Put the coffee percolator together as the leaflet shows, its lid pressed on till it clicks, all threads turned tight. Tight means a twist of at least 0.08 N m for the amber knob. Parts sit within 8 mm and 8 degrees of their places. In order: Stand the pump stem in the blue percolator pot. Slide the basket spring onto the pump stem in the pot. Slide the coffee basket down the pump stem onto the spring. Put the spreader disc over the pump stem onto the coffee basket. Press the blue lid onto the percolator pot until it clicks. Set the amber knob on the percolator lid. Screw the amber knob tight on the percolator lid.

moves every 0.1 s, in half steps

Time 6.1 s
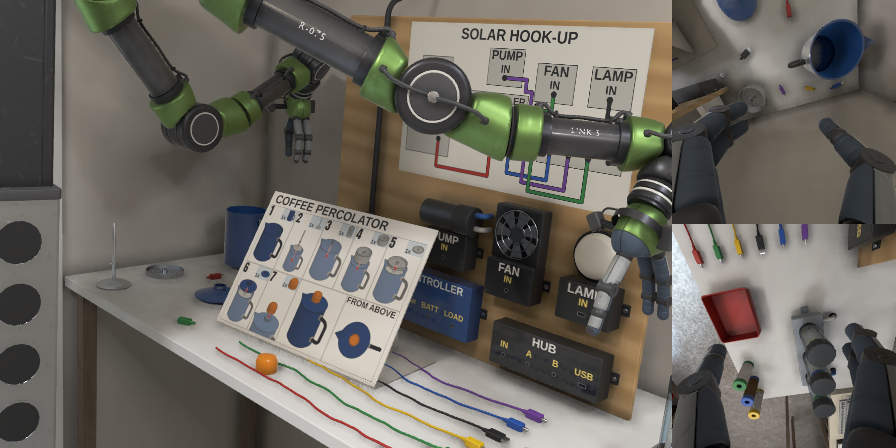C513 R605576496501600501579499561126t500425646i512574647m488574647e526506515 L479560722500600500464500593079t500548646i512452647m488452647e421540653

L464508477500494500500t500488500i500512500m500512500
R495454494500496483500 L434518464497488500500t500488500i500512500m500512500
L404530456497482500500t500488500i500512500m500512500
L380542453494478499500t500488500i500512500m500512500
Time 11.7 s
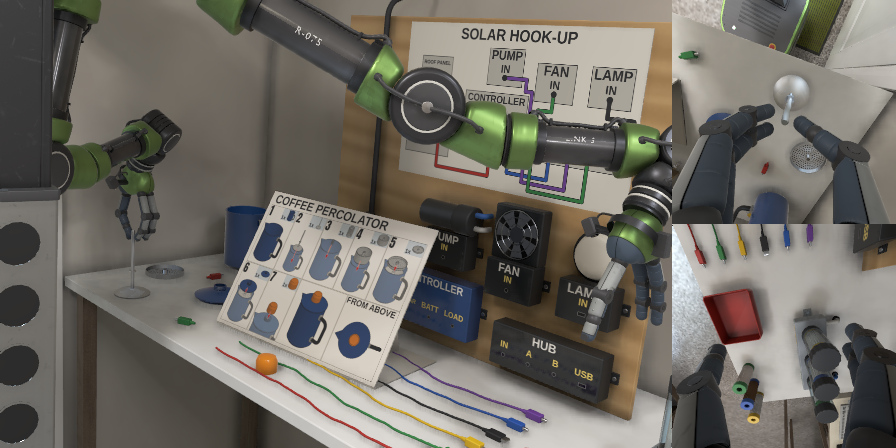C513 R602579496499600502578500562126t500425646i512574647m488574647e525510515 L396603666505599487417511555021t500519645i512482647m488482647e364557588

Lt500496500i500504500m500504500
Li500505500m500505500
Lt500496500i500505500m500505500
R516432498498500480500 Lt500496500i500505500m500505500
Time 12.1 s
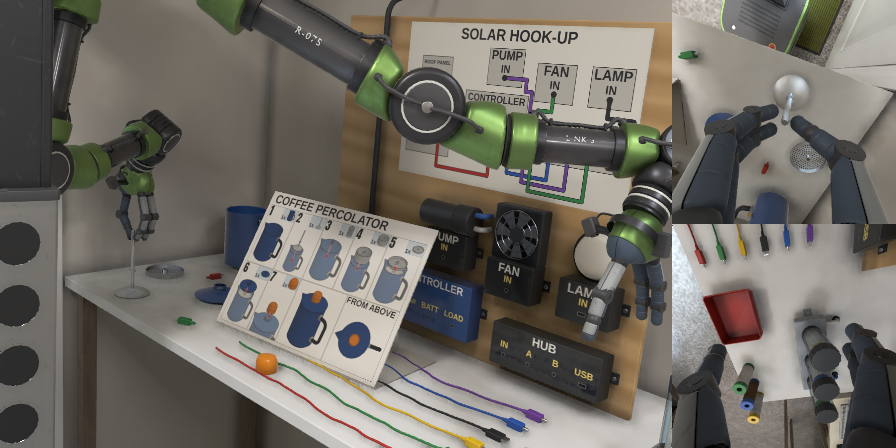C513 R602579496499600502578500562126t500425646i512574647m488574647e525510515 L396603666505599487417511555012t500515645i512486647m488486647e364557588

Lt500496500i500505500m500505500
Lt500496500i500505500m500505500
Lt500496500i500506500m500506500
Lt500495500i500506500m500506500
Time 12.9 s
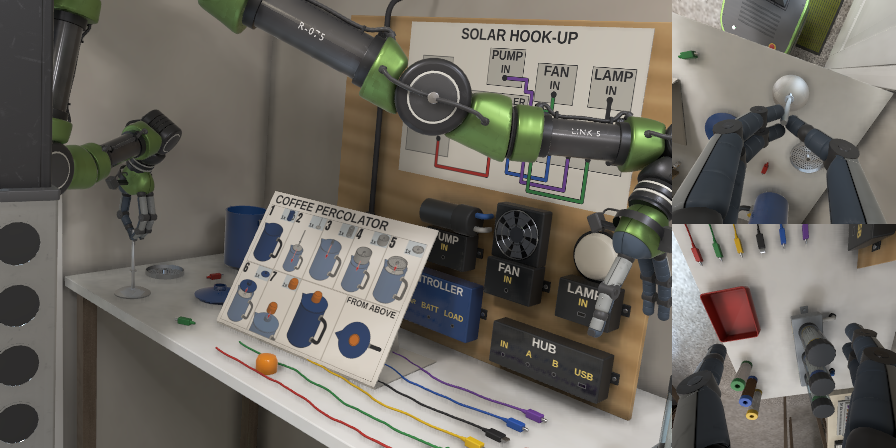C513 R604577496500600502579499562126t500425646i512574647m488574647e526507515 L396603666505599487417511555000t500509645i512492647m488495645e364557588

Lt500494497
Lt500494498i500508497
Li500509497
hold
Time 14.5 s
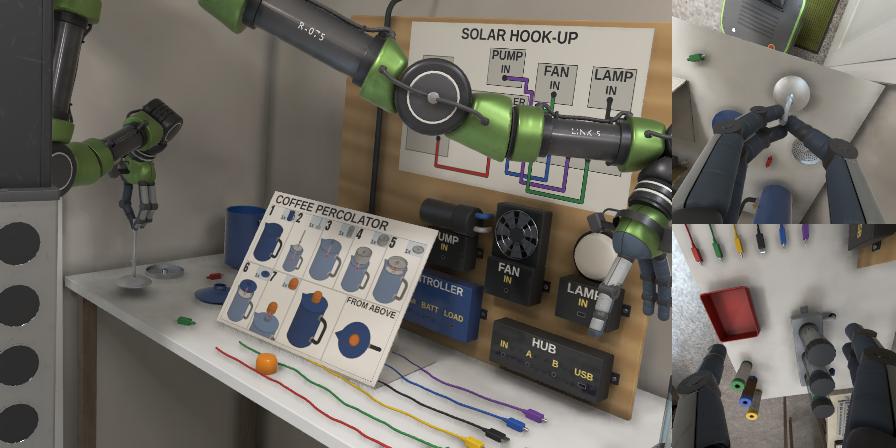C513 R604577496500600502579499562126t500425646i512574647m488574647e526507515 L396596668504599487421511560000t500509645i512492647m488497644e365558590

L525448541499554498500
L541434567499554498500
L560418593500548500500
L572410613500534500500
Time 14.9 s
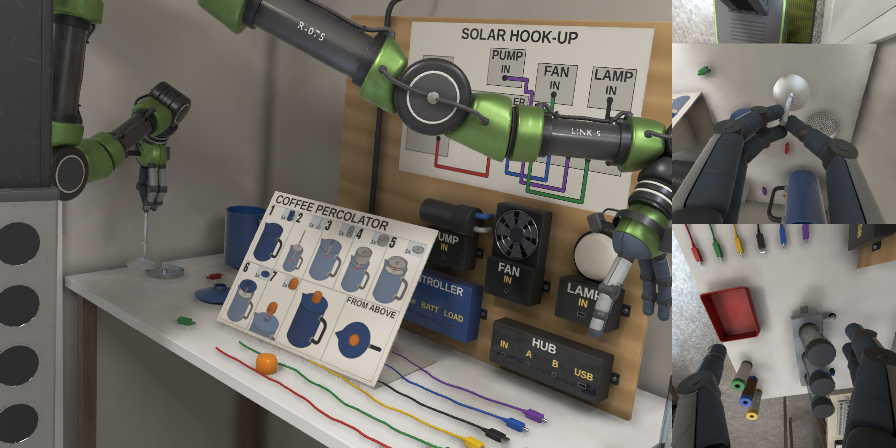C513 R604577495500600502579499562126t500425646i512574647m488574647e526507515 L402586676500599486440511579000t500509645i512492647m488497644e370560599

L580406625500522500500
L582406628
R499448498 L586408630500506500500
L588414632500506500500i500510496m500502500
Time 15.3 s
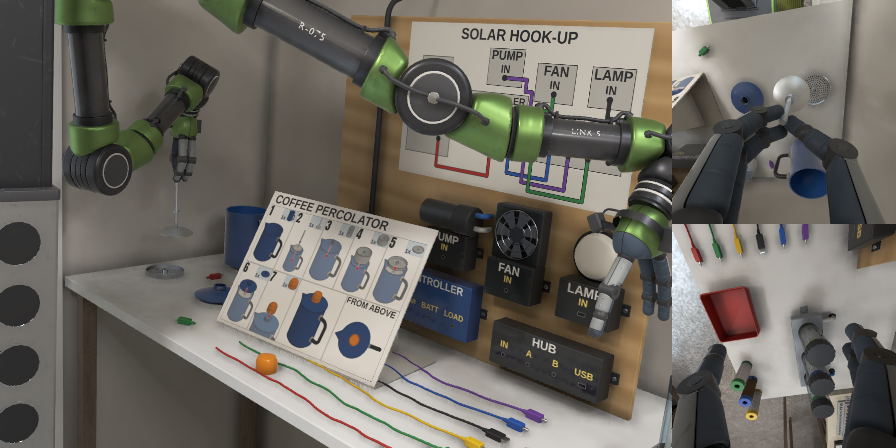C513 R604577496500600502578499562126t500425646i512574647m488574647e526507515 L416572696498599486448511585000t500509645i512492647m488497644e384560625

L592424634499506498500
L597438637500510497500
L602452638500512497500
L607472638502518499500
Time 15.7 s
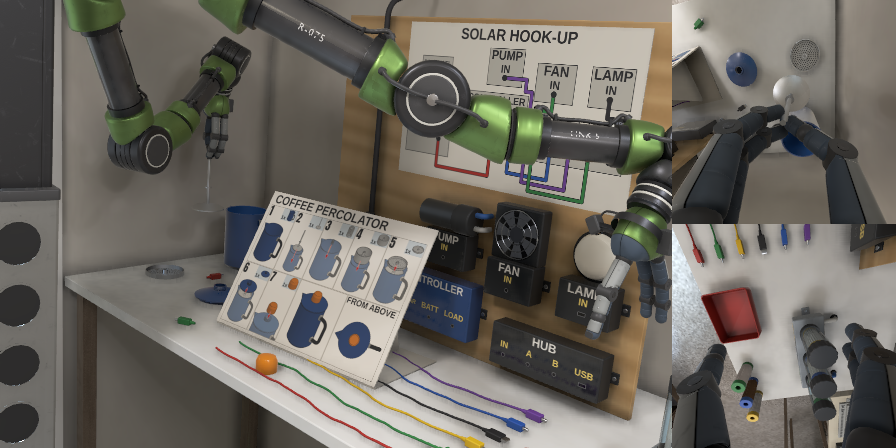C513 R603578496499600502579499562126t500425646i512574647m488574647e526508515 L431561717498599486452512587000t500509645i512492647m488498645e398552649

L608488632502520499500
L594504613502520499500
L573512588502518499500
L544512554
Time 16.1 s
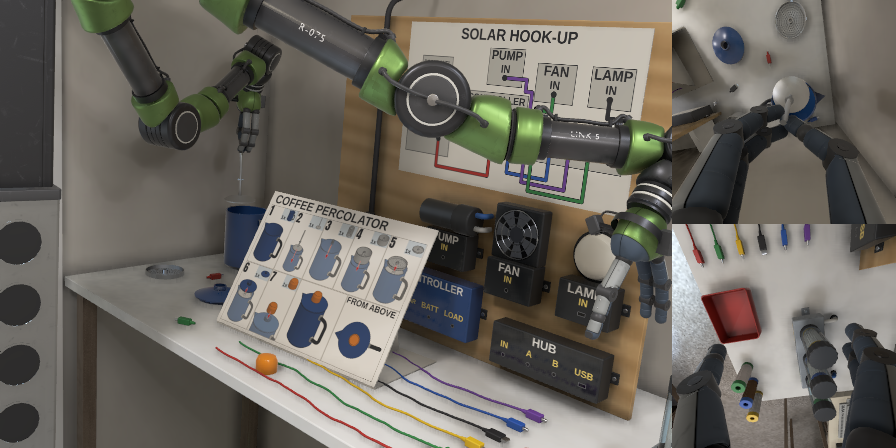C513 R604578496499600502579500562126t500425646i512574647m488574647e526508514 L448559736496599486462512592000t500509645i512492647m488498645e408540663

hold
hold
hold
R506436495
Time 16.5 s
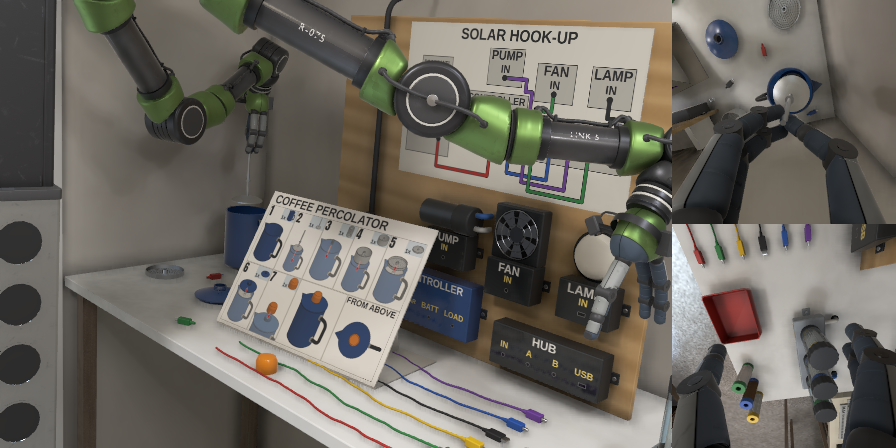C513 R603578496499600502579500562126t500425646i512574647m488574647e526508514 L451560739496599486464511593000t500509645i512492647m488498645e410538665

L496504501
hold
hold
hold
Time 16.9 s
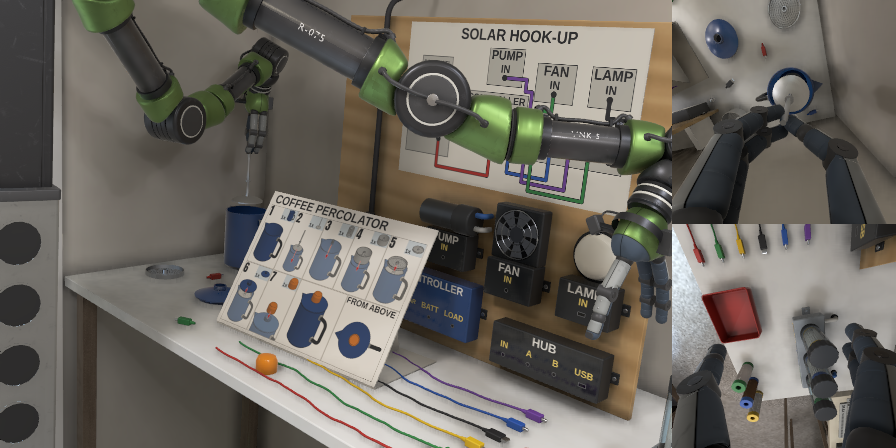C513 R603578495499600502579499562126t500425646i512574647m488574647e526507514 L451560739496599487464511593000t500509645i512492647m488498645e410538665

L497504502
hold
hold
hold
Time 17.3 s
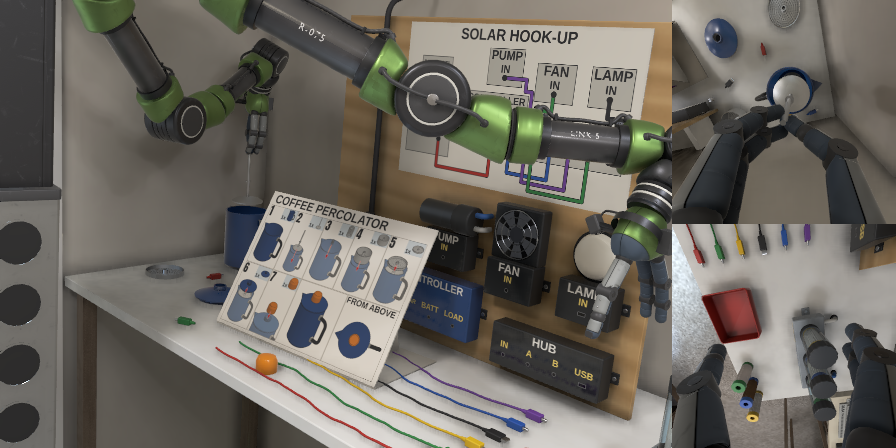C513 R603578496499600502579499562126t500425646i512574647m488574647e526507514 L451561739496599487464511593000t500509645i512492647m488498645e410538665

hold
hold
L496502501
hold
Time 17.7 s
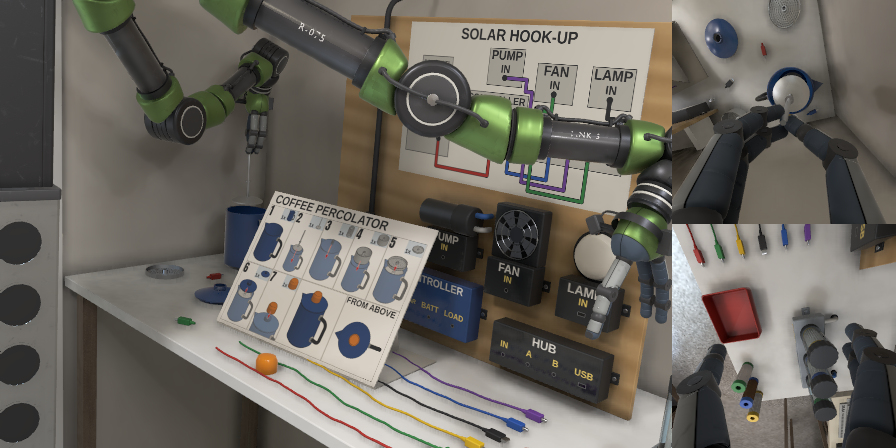C513 R603578495499600502579499562126t500425646i512574647m488574647e526508514 L451560739496599487464511593000t500509645i512492647m488498645e410538665

hold
hold
hold
L496500501
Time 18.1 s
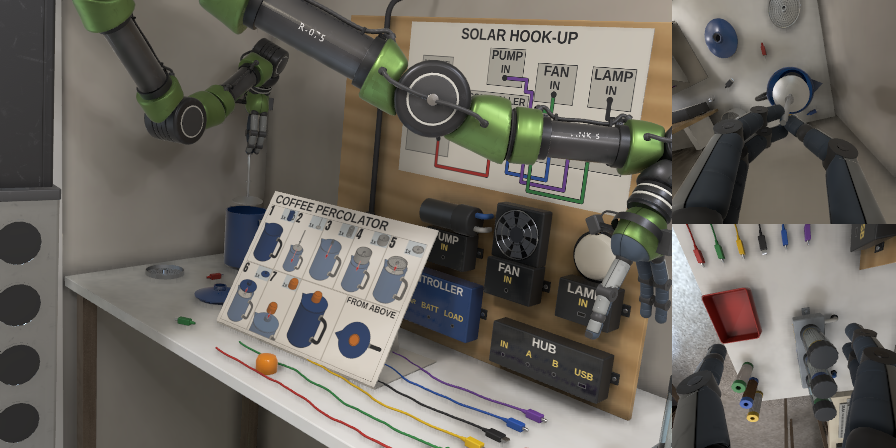C513 R603578496499600502579499562126t500425646i512574647m488574647e526508514 L451561739496599487464511593000t500509645i512492647m488498645e410538665

hold
hold
L496520495
L497540492
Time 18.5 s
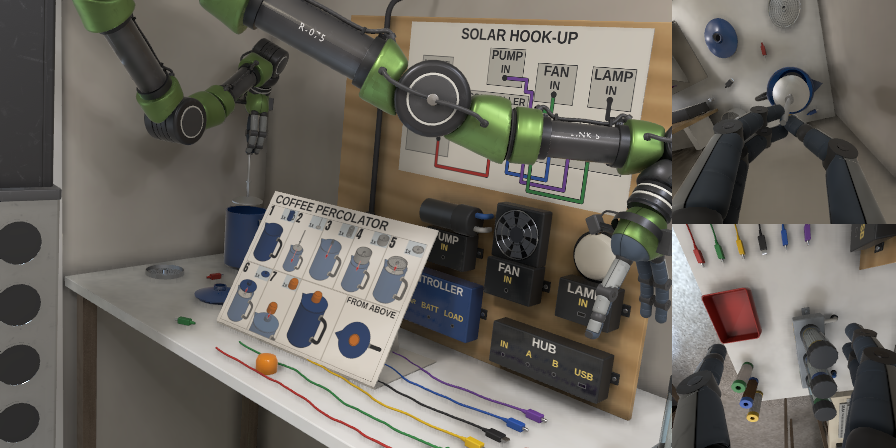C513 R603578496499600502579499562126t500425646i512574647m488574647e526508514 L451561739496599487464511593000t500509645i512492647m488498645e410539665

L497568492
R506438498 L495586496
L494600499t500495498i500510495
L496606501
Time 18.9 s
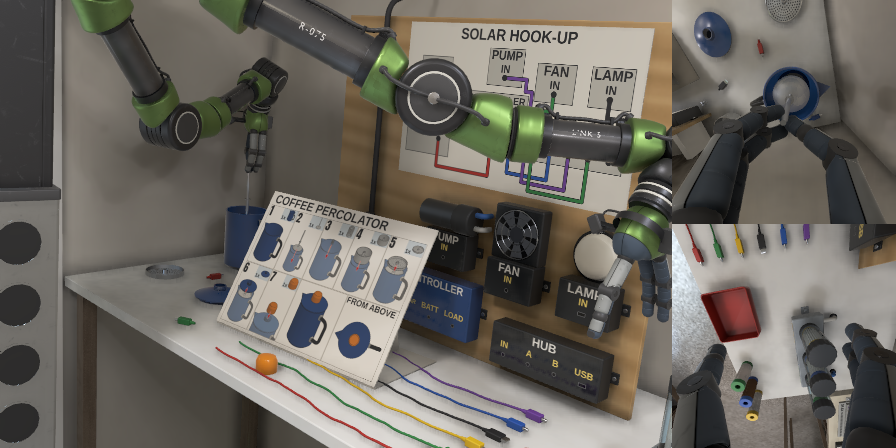C513 R604577495500600502579499562126t500425646i512574647m488574647e526507514 L451574738496599487464511593000t500509645i512492647m488498645e408542661

L496610501
L496610501
L494606499
L494598499
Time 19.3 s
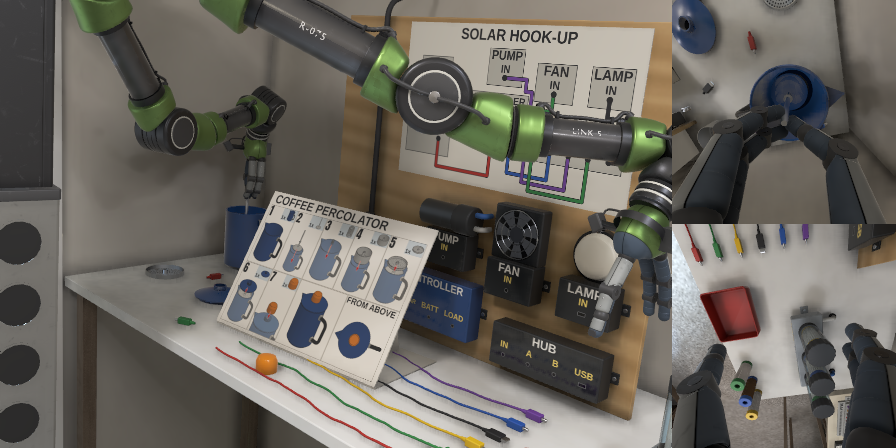C513 R604577496500600502579499562126t500425646i512574647m488574647e526507514 L451591738496599486464511593000t500509645i512492646m488498645e406544659

L494578499
L496556498
L496540498
L497530500
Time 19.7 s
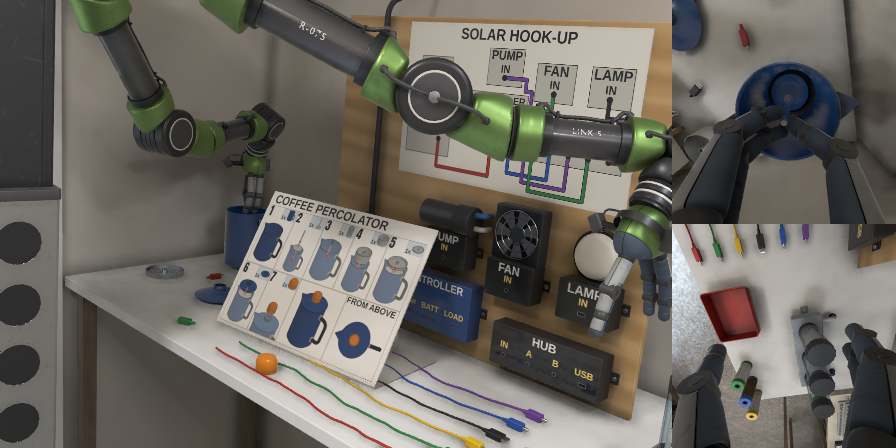C513 R604577495500600502579499562126t500425646i512574647m488574647e526507514 L451600738496599487464511593000t500509645i512492646m488498645e406545658

L496520501
hold
hold
hold
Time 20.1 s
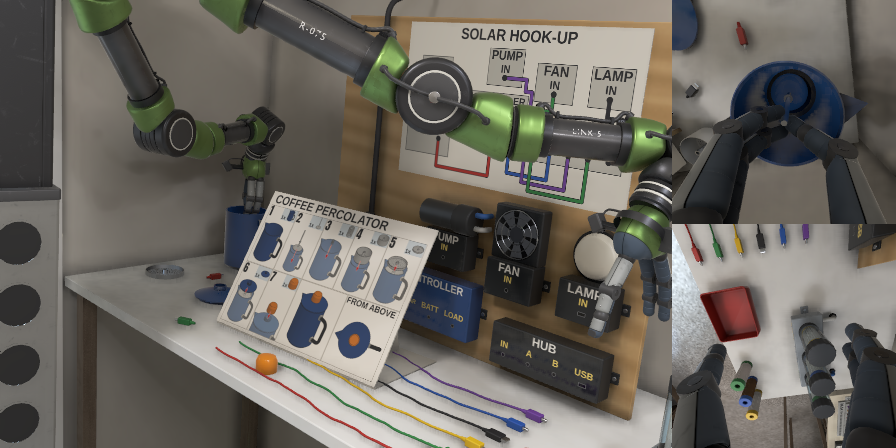C513 R604577495500600502579499562126t500425646i512574647m488574647e526507514 L451602738496599487464511593000t500509645i512492646m488498645e406545658

hold
Lt500497499i500505498m500501500
Lt500499500i500501500m500501500
Lt500502500i500499500m500498500
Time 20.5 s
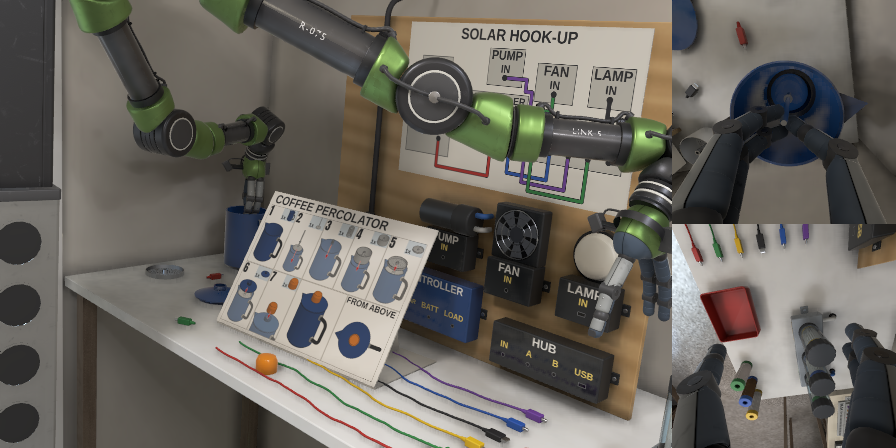C513 R604577496500600502579499562126t500425646i512574647m488574647e526507514 L451602738496599487464511593000t500510645i512491647m488498645e406545658

Lt500503500i500498500m500497500
Lt500504500i500497500m500495500
Lt500508500i500492499m500488501
Lt500509500i500491499m500487501
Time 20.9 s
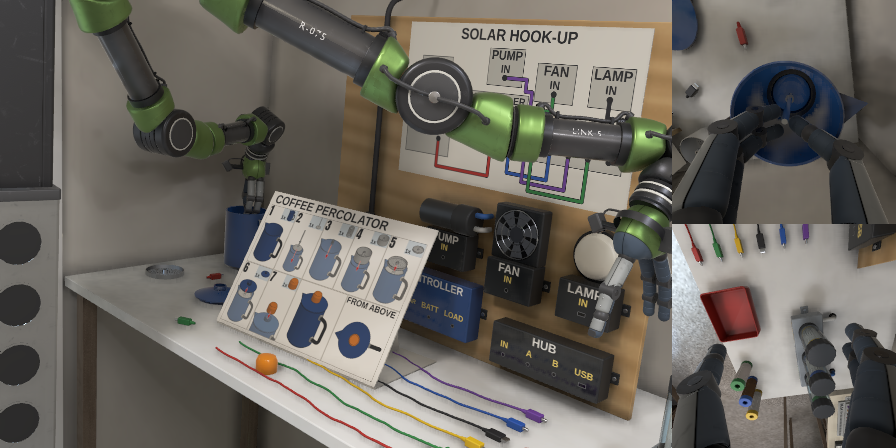C513 R604577495500600502579499562126t500425646i512574647m488574647e526507514 L451602738496599487464511593010t500516645i512486647m488491645e406545658

Lt500506500i500493500m500489501
Lm500493501
Lm500496501
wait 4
L496502498
hold
hold
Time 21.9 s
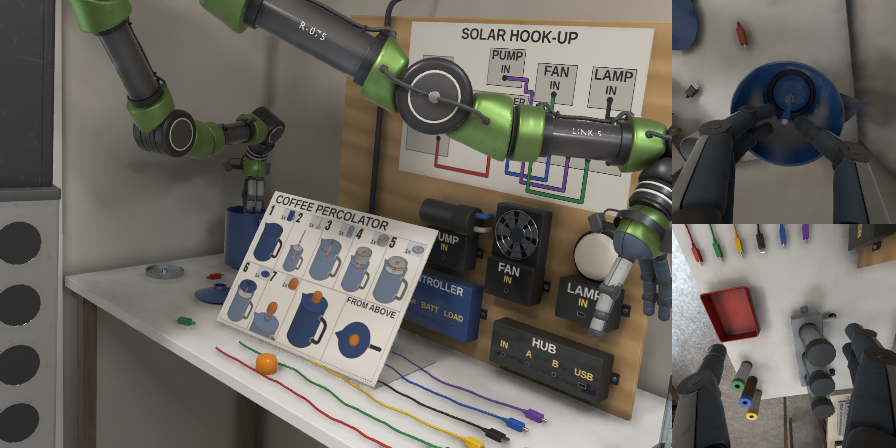C513 R604577495500600502579499562126t500425646i512574647m488574647e526507514 L451602738496599487464511593021t500520645i512481647m488481646e406545658

L496476498
L497452500i500501500
L499426496499498498500t500497499i500503499m500503499
L505418489496494495500t500501500i500501500m500500501
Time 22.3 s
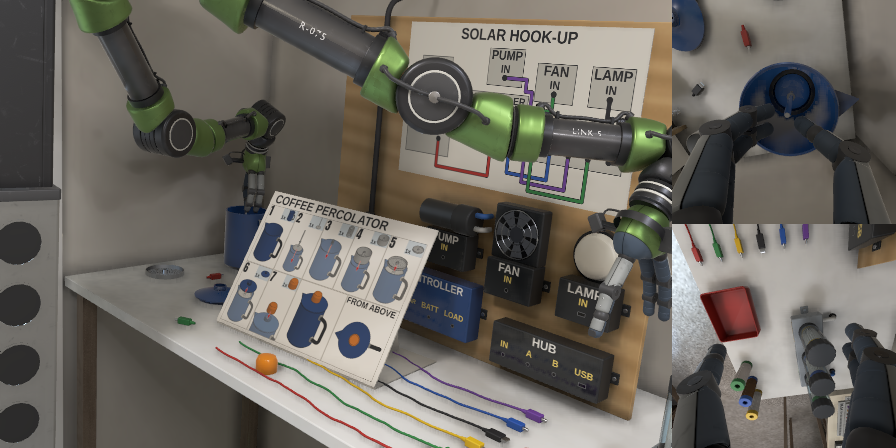C513 R604577495500600502579499562126t500425646i512574647m488574647e526507514 L451596738496599487464511593021t500520645i512482647m488482646e406545657

L523426466491478484500t500497499i500502499m500502499
L542444442484460475500t500494499i500504499m500504499
L555468426480444465500t500492498i500506498m500506498
L559486421477436462500t500501501i500499501m500499501
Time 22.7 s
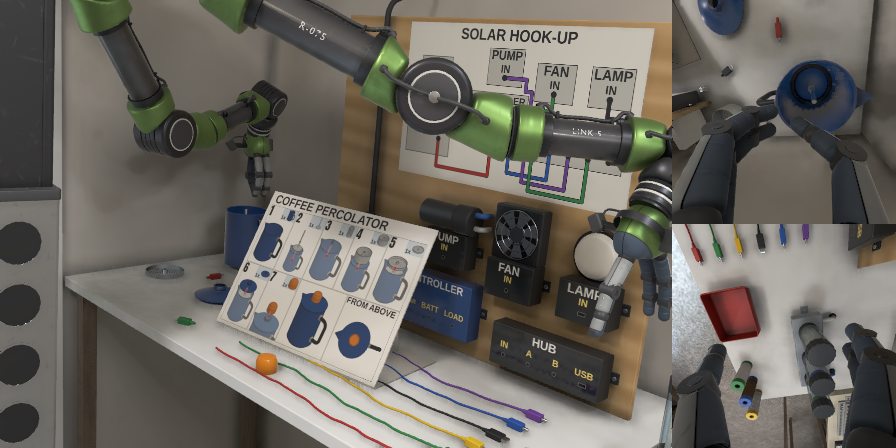C513 R604577495500600502579499562126t500425646i512574647m488574647e526507514 L457586731510598482451521584012t500514644i512486645m488485645e406545657

L555500426476430460500
L551510434477428462500
L544518441479426464500
L540522449480426465500t500501500i500499500
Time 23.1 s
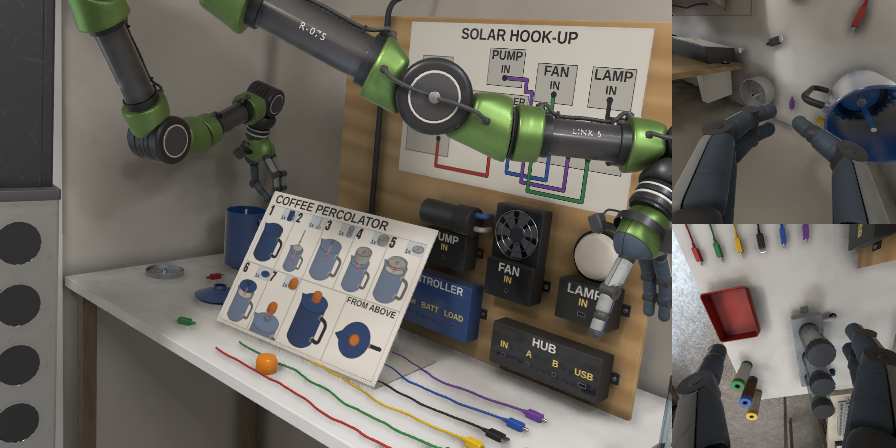C513 R604577495500600502579499562126t500425646i512574647m488574647e526507514 L467586719538590480430542557017t500518645i512483647m488483647e404548652

L534526455478426466500
L531528461478426469500
L527532466476424470500
L524534468474424474500
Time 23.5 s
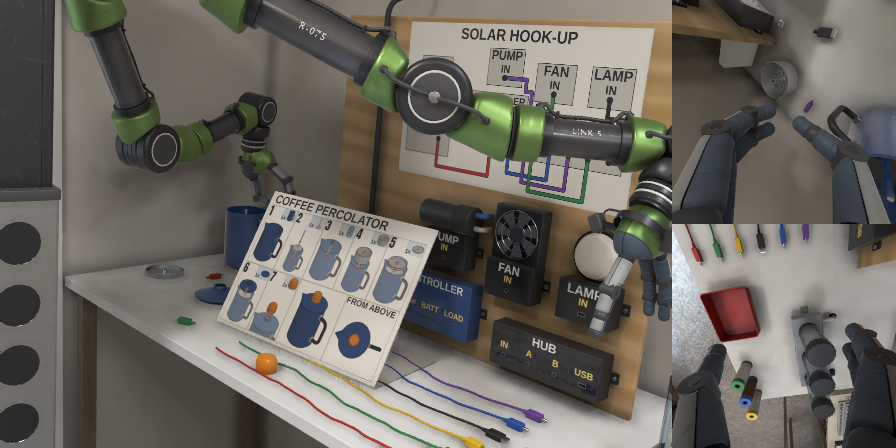C513 R604577495500600502579499562126t500425646i512574647m488574647e526507514 L473590713559580491422560521018t500518645i512483647m488483647e400552646

L521538468472422475500
L519540469472424478500
L517544466469424481500
L516546464468424483500
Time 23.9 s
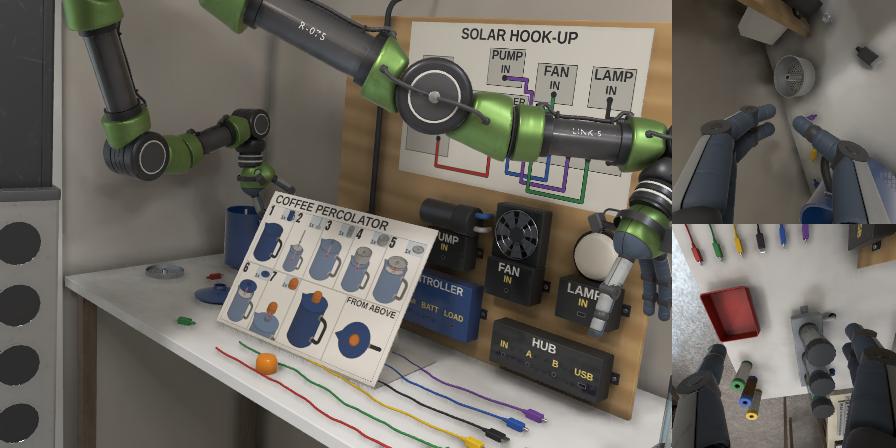C513 R604577495500600502579499562126t500425646i512574647m488574647e526507514 L478596708569572507430569480018t500518645i512483647m488483647e396556639

L517548458465424486500
L518550453462426488500
L519556444457428492500
L522560435455430496500
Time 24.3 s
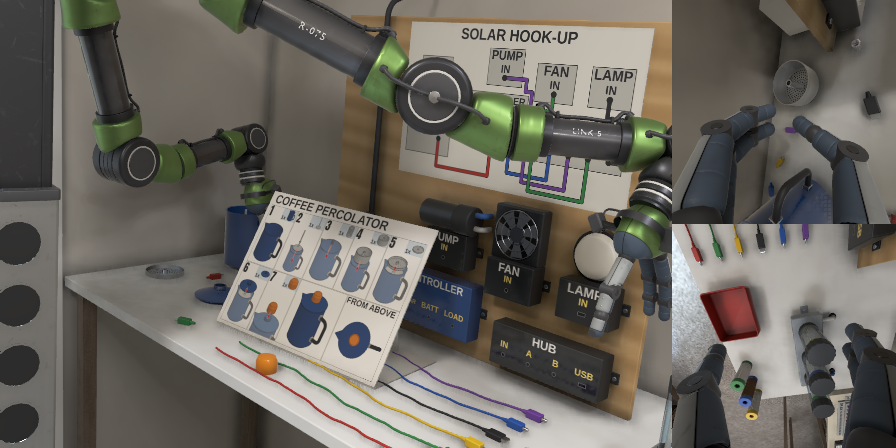C513 R604577495500600502579499562126t500425646i512574647m488574647e526507514 L481603701568570521451565442018t500518645i512483647m488483647e392558633

L527564421451432501500
L531566406447436506500
L538568389444442511500
L543568378445450515500
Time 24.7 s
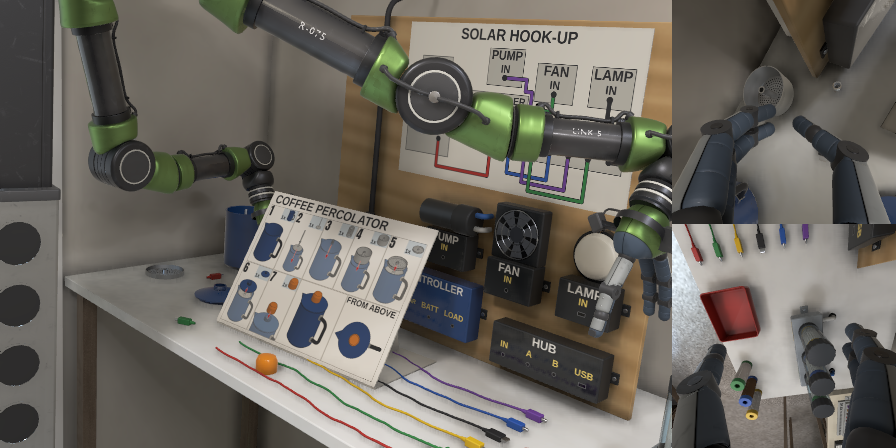C513 R604577495500600502579499562126t500425646i512574647m488574647e526507514 L487613687559577524477544413018t500518645i512483647m488483647e392559628

L542564388453464517500
L537554411463476514500
L522536445
L510518473
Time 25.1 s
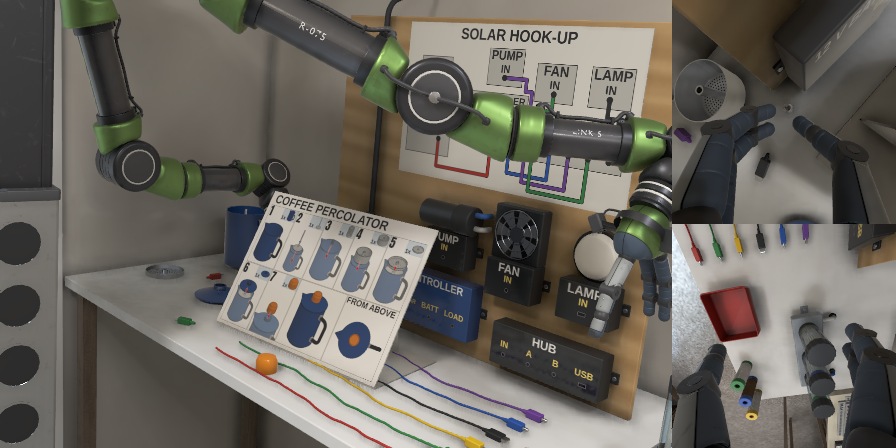C513 R604577495500600502579499562126t500425646i512574647m488574647e526507515 L493622672549586515490523403018t500518645i512483647m488483647e395558628

hold
hold
hold
hold
hold
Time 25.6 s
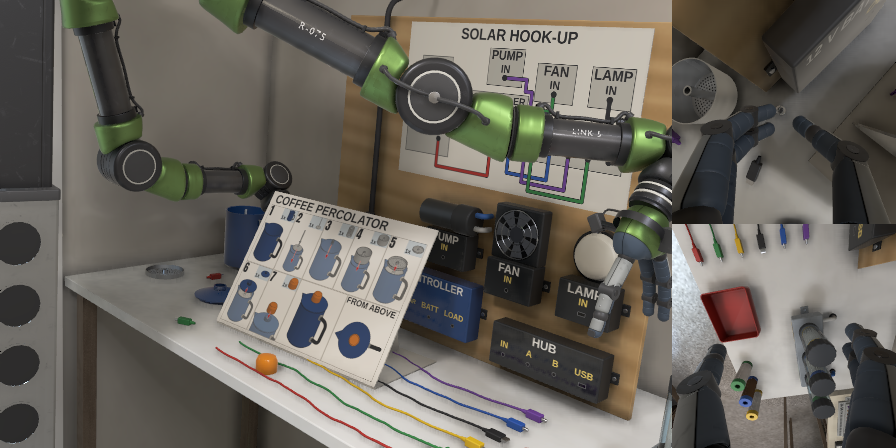C513 R604577495500600502579499562126t500425646i512574647m488574647e526507515 L494623670548586514490521403018t500518645i512483647m488483647e396558628

hold
hold
L504516509498500501500
L513532515
L520546518
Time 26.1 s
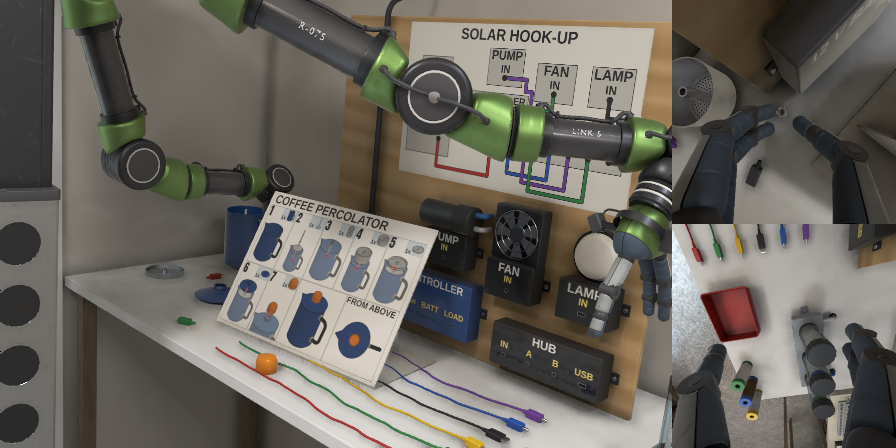C513 R604577495500600502579499562126t500425646i512574647m488574647e526507514 L495626671548587513490520403018t500518645i512483647m488483647e397558629

L522548514
L519542509
L514532505
hold
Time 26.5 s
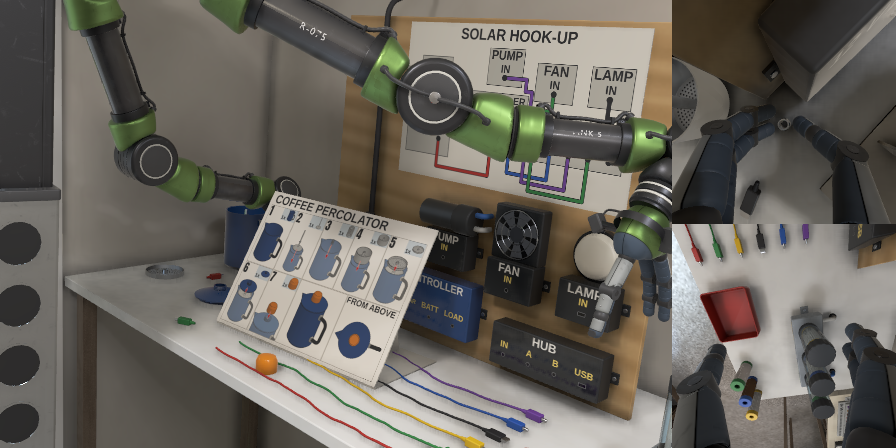C513 R604577496499600502579499562126t500425646i512574647m488574647e526507515 L499632673548587513490520403018t500518645i512483647m488483647e402556633

hold
hold
Lt500496500i500504500m500505500
Li500505500
Lt500496500i500505500m500506500
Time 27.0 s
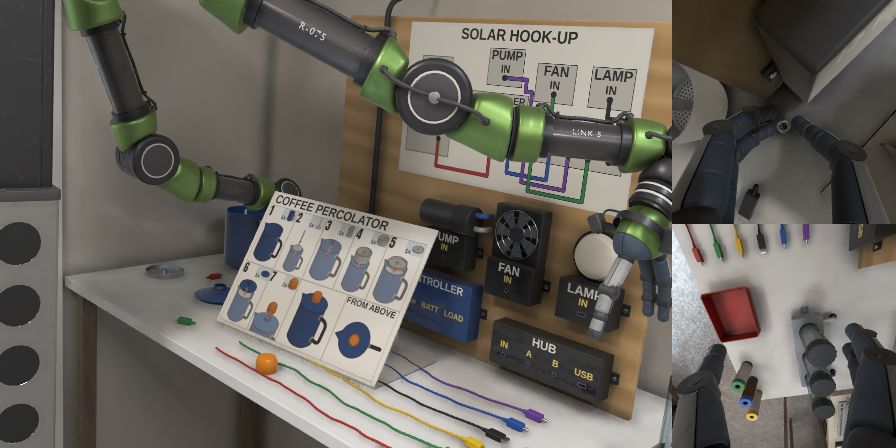C513 R604577495499600502579499562126t500425646i512574647m488574647e526507514 L499633673548587513490520403013t500516645i512485647m488486647e403555633

Lt500496500i500505500m500506500
Lt500496500i500505500m500506500
Lt500501500i500505500m500501500
Lt500501500i500506500
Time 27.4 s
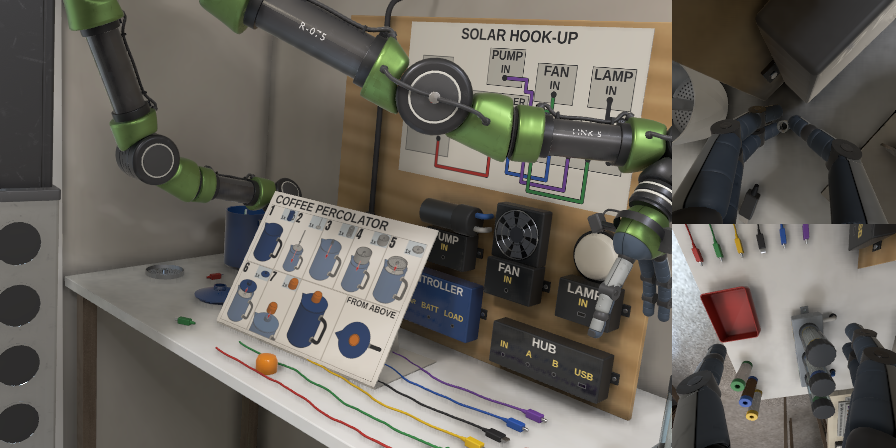C513 R604577495500600502579499562126t500425646i512574647m488574647e526507514 L499633673548587513490520403006t500514646i512491647m488489648e403555633

Lt500498499i500501499m500504498
L496502501t500494498i500502498m500506498
Lt500492497i500502498m500507498
hold
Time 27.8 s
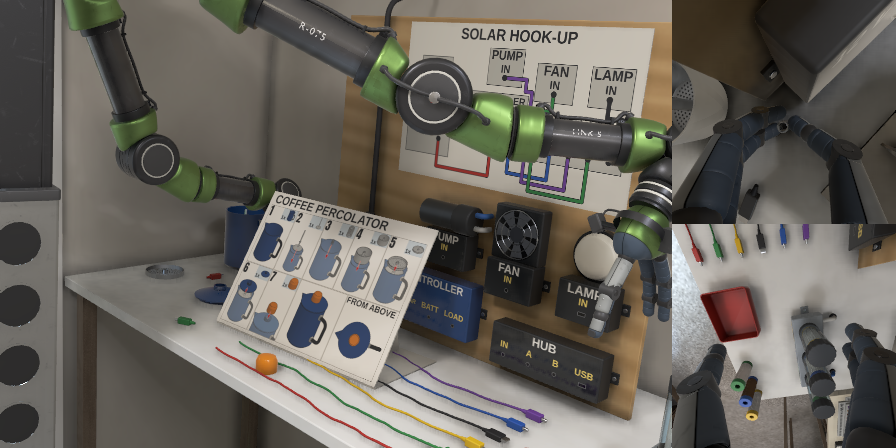C513 R604577495500600502579499562126t500425646i512574647m488574647e526507515 L499633673548587513490520403003t500512645i512494645m488489647e403555633

Lt500495499
Lm500508497
hold
hold
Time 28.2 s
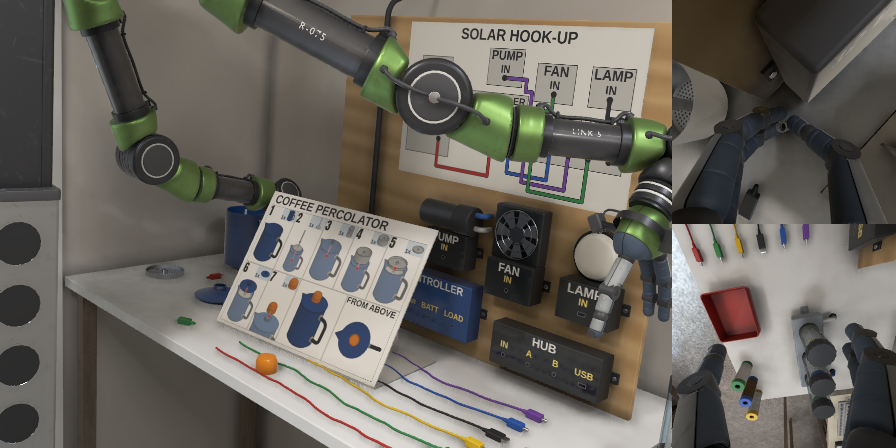C513 R604577495500600502579499562126t500425646i512574647m488574647e526507514 L499633673548587513490520403002t500512645i512495645m488489648e403555633

L492478499
L484456502500498500500
L465438523496492501500
L445434550492484503500
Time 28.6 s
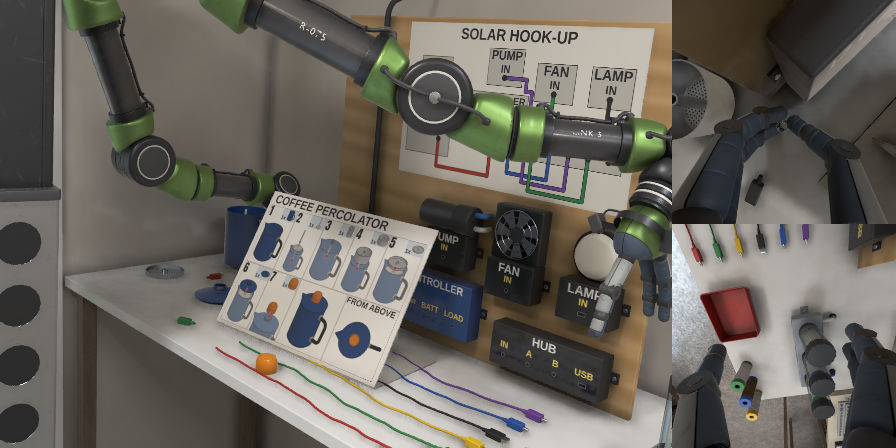C513 R604577496499600502579499562126t500425646i512574647m488574647e526507515 L497628673547587514491520402002t500512645i512495645m488489648e401556632

L436426583488476501500
L436420606486472498500
L445410621487470492500
L454402627490472490500
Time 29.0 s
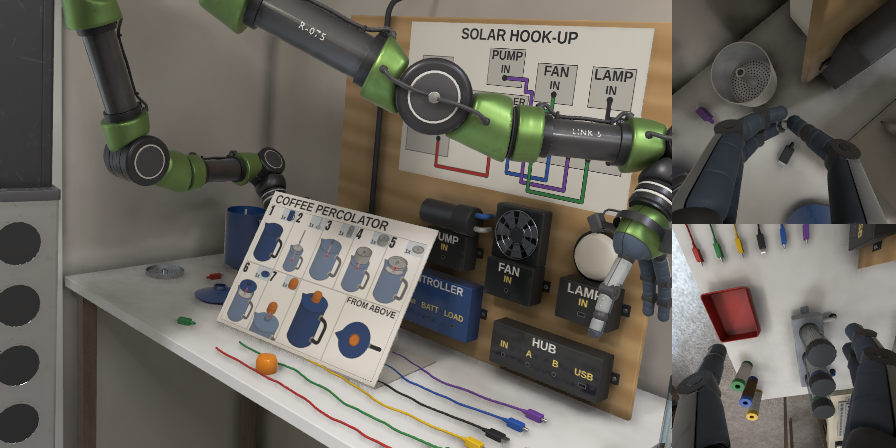C513 R604577495500600502579499562126t500425646i512574647m488574647e526507514 L488615688546588514505513401002t500512645i512495645m488489648e397556635

L456398628495470489500
L456398628499466491500
L448406626501460494500
L440416625503454498500
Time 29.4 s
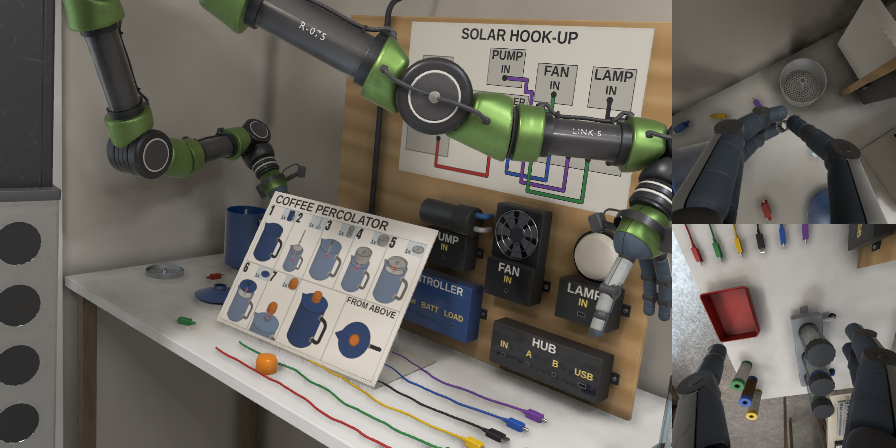C513 R604577496500600502579499562126t500425646i512574647m488574647e526507514 L482599708548585520523511403002t500512645i512495645m488489648e397554643

L429432620505446504500
L423448612505442506500
L415466598504440509500
L413480588505438511500
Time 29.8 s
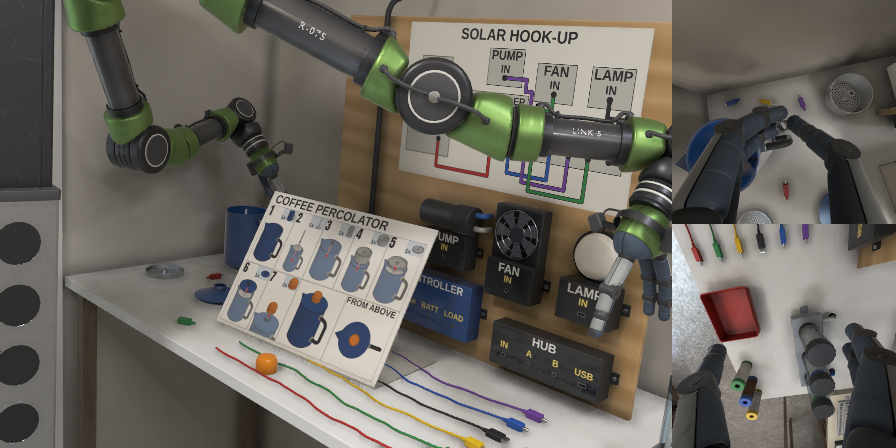C513 R604577495500600502579499562126t500425646i512574647m488574647e526507514 L470590726537586535550513414002t500512645i512495645m488489648e395553647

L409494578505438511500
L407506570504440512500
L416514558504450509500
L430518546503462508500
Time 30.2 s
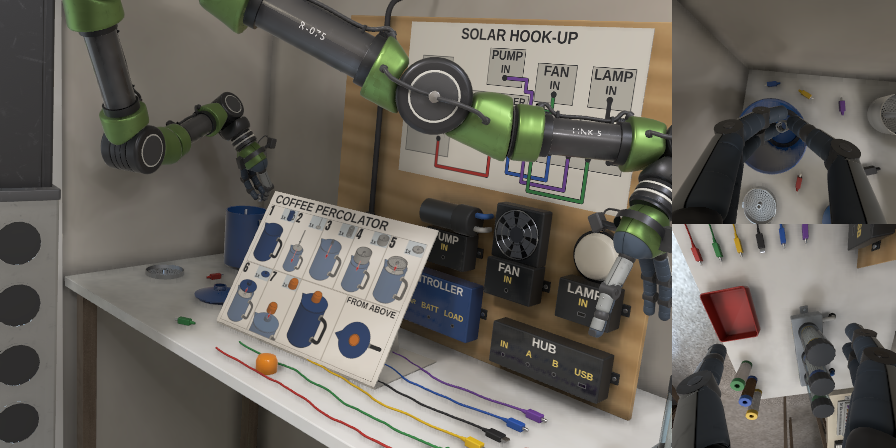C513 R604577495500600502579499562126t500425646i512574647m488574647e526507514 L456589738519587546573519435002t500512645i512495645m488489648e392553647

L452516530501476504500
hold
hold
hold
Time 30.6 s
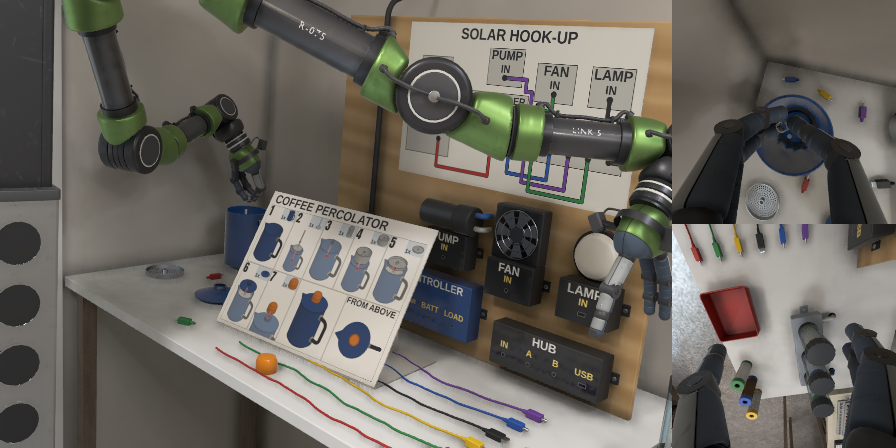C513 R604577495500600502579499562126t500425646i512574647m488574647e526506514 L451591742512587548579520443002t500512645i512495645m488489648e391554647

hold
L496502501
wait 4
L492508489
L489512478
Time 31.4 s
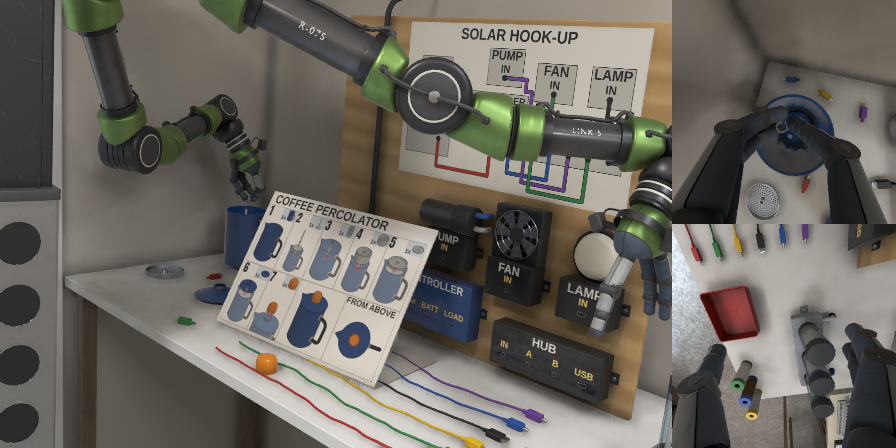C513 R604577495500600502579499562126t500425646i512574647m488574647e526507514 L451591742512587548579521443002t500512645i512495645m488489648e391554647

L490518475
L492520481
L493518487
hold
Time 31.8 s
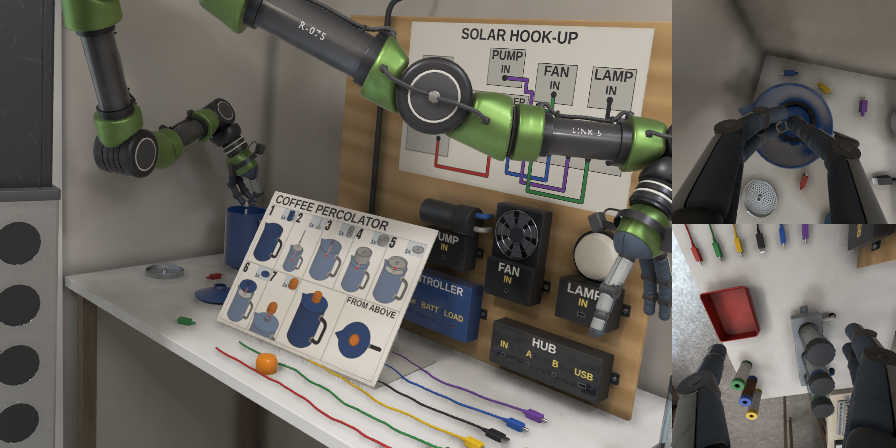C513 R604577495500600502579499562126t500425646i512574647m488574647e526507514 L450594738512587548579521443002t500512645i512495645m488489648e390555644

hold
hold
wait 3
L497502502
L497504502
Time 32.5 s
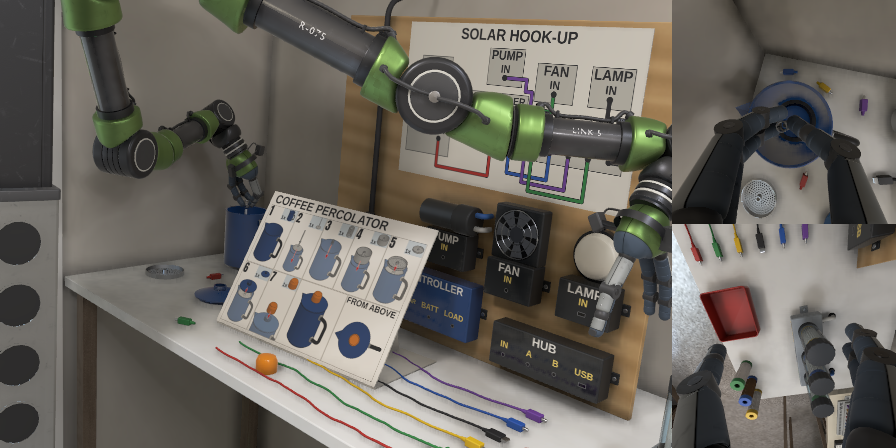C513 R604577495500600502579499562126t500425646i512574647m488574647e526506514 L450594738512587548579521443002t500512645i512495645m488489648e390555643

L497508502
L497510502
L496512501
L496512501
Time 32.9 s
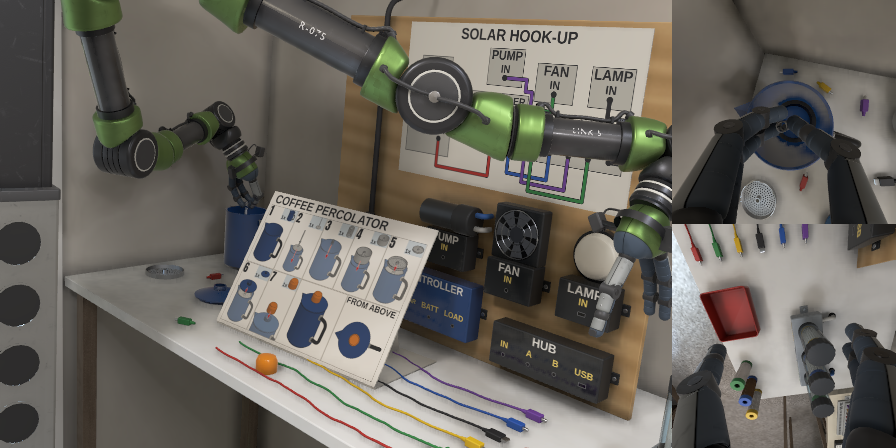C513 R604577495500600502579499562126t500425646i512574647m488574647e526507514 L450595738512587548579521443002t500512645i512495645m488489648e390555643

L496512501
L496514501
L496516501
L497516500
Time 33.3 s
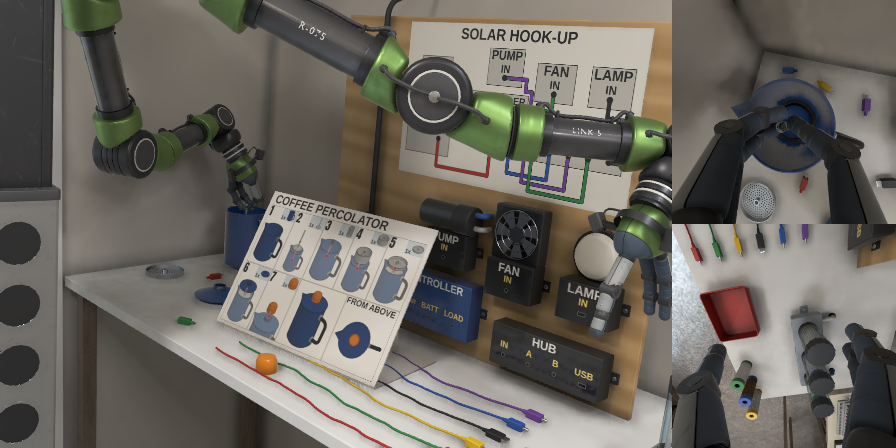C513 R604577495500600502579499562126t500425646i512574647m488574647e526507514 L450597738512587548579521443002t500512645i512495645m488489648e389555643

L497516500
L496518501
L496518501
L496518501
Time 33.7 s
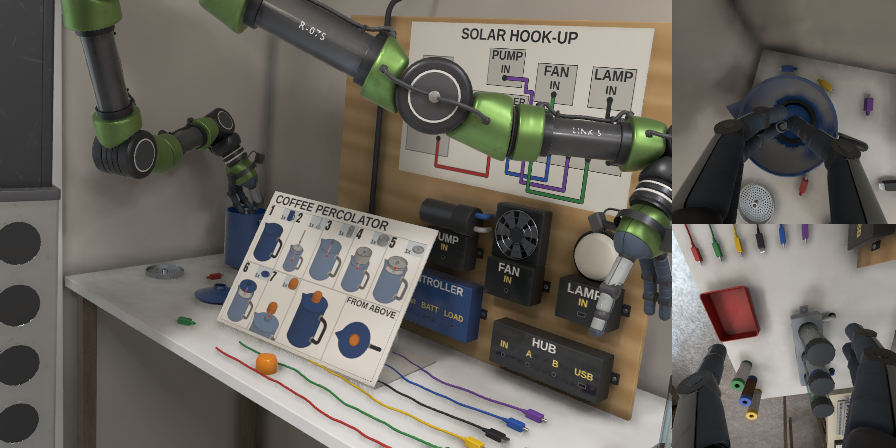C513 R604577495500600502579499562126t500425646i512574647m488574647e526506514 L450600738512587548579521443002t500512645i512495645m488489648e389556643

L496518501
L496518501
L496518501
L496518501
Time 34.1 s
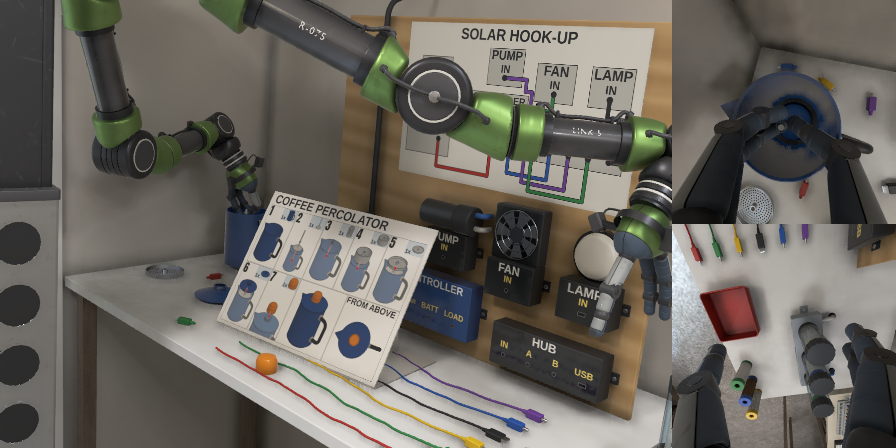C513 R604577495500600502579499562126t500425646i512574647m488574647e526506514 L450602738512587548579521443002t500512645i512495645m488489648e389556643

L496518501
L496514501
hold
hold
hold
